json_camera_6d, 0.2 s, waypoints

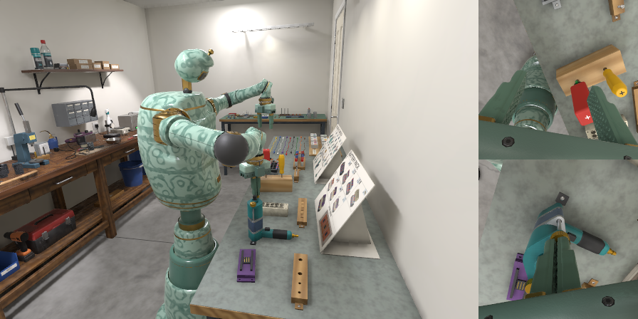R 65 126 1084, 5 96 29, 89 -17 41, 2. L 146 -187 1562, 4 96 29, 71 17 -68, 68. Base. Camera 613, -4 -95 -29
{"right": {"position": [0.065, 0.126, 1.084], "rotation": [-0.447, -0.236, 0.863, 0.893, -0.174, 0.415], "gripper": 0.002}, "left": {"position": [0.146, -0.187, 1.562], "rotation": [0.700, -0.236, 0.674, 0.713, 0.173, -0.679], "gripper": 0.068}, "base": [0.000, 0.000, 0.000]}

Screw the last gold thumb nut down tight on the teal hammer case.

{"right": {"position": [0.066, 0.139, 1.089], "rotation": [0.018, -0.289, 0.957, 0.999, -0.037, -0.030], "gripper": 0.005}, "left": {"position": [0.148, -0.186, 1.561], "rotation": [0.700, -0.235, 0.675, 0.713, 0.174, -0.679], "gripper": 0.068}, "base": [0.000, 0.000, 0.000]}
